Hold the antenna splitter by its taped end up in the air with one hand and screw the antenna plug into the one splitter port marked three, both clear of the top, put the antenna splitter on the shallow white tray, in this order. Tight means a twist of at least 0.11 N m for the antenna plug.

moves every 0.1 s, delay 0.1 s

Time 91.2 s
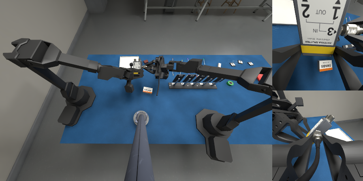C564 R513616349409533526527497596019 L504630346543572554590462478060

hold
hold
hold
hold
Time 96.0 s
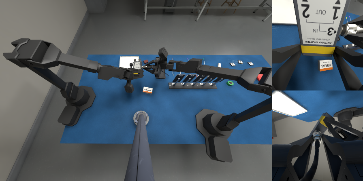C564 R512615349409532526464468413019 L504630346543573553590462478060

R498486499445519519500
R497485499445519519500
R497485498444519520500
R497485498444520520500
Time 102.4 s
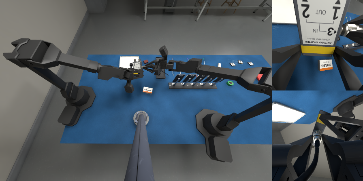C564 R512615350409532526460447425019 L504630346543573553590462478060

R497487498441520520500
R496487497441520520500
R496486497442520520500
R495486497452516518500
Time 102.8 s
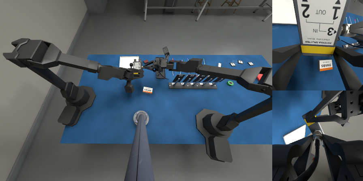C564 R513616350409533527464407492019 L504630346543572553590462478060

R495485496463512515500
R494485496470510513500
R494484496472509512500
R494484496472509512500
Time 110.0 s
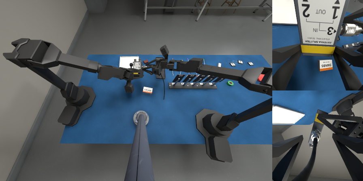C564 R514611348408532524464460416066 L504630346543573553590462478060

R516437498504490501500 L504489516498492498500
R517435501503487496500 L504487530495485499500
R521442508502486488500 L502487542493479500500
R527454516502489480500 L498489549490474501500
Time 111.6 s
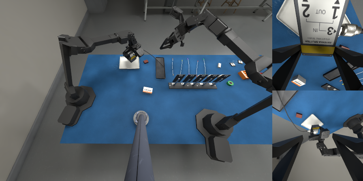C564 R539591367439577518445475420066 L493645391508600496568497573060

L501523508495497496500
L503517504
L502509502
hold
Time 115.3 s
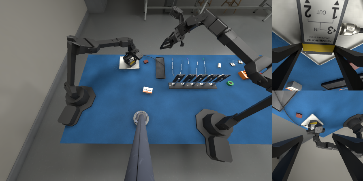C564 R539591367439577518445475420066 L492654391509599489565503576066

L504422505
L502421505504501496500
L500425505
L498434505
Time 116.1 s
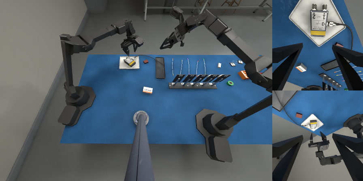C564 R539591367439577518445475420066 L491629392509599489566502575066

hold
hold
hold
hold
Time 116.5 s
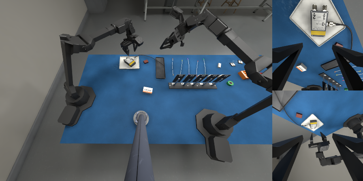C564 R539591367439577518445475420066 L491629392509599489566502575066

hold
hold
hold
hold
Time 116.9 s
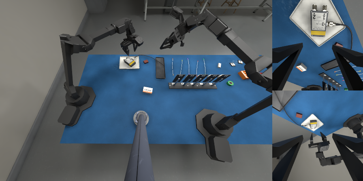C564 R539591367439577518445475420066 L491629392509599489566502575066

done
